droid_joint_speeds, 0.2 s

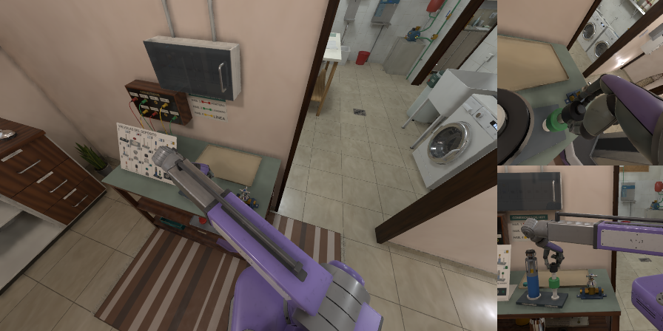R joints -52 92 179 -32 -111 118, 503 423 204, 1 0 -100, 31 -95 0, 33, tips 15 20 122, 24 68 123, 6 67 123, -8 29 64, -17 31 56. Torso joints 661. Base. Head 4 49. Camera 34 178 863, 65 4 -76, 7 -100 0

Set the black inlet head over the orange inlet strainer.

[0.00, 0.00, 0.000, 0.00, 0.00, 0.00, 0.63, -0.006, -0.075, 0.015, 0.006, 0.039, 0.006, -0.002, 0.054, 0.014, -0.001, -0.001, 0.008, 0.000, 0.000, 0.000, 0.000, 0.000, 0.000, 0.00, 0.00, 0.00]
